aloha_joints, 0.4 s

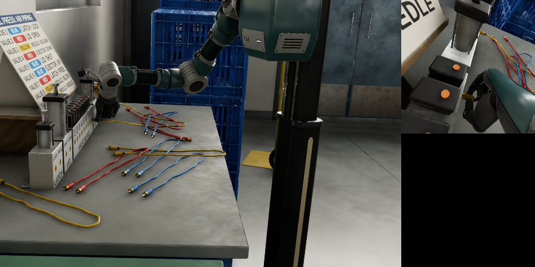R joints 14 35 -14 91 2 -103 128, 485 -411 39, 30 -3 -95, -43 -90 -11, 0, tips 14 37 105, 18 58 108, 7 46 62, -10 43 56, -22 42 50. Torso joints 761. Base. Camera 757 1226 492, -37 -89 -28, -93 37 5
[0.239, 0.609, -0.238, 1.589, 0.043, -1.806, 2.229, 0.00, 0.014, 0.037, 0.105, 0.018, 0.058, 0.108, 0.007, 0.046, 0.062, -0.010, 0.043, 0.056, -0.022, 0.042, 0.050, 0.761, 0.000, 0.000, 0.000]

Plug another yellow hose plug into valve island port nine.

[0.275, 0.601, -0.246, 1.553, 0.038, -1.791, 2.216, 0.00, 0.021, 0.062, 0.086, 0.024, 0.031, 0.088, 0.007, 0.046, 0.062, -0.010, 0.043, 0.056, -0.022, 0.042, 0.051, 0.761, 0.000, 0.000, 0.000]
